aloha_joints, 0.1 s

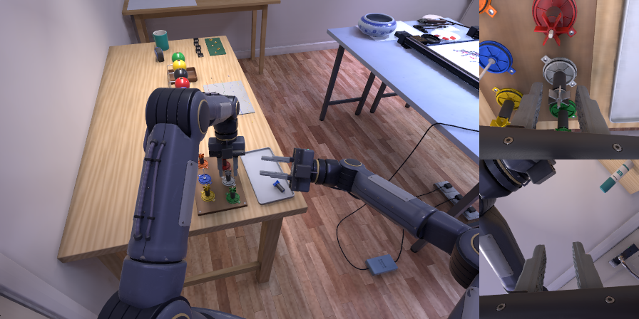R joints 10 84 52 65 23 60 21, 501 183 196, -34 94 4, -63 -19 -75, 29. L joints 5 53 -18 65 -1 73 16, 541 320 59, -23 -13 -96, 50 -87 0, 36. Torso joints 509. Camera 46 36 723, 62 30 -73, 44 -90 0
[0.089, 0.931, -0.308, 1.128, -0.022, 1.269, 0.273, 0.33, 0.166, 1.468, 0.900, 1.139, 0.399, 1.039, 0.367, 0.26, 0.509]

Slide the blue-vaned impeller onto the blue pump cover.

[0.087, 0.925, -0.309, 1.125, -0.023, 1.279, 0.273, 0.33, 0.172, 1.457, 0.902, 1.147, 0.400, 1.040, 0.372, 0.26, 0.509]
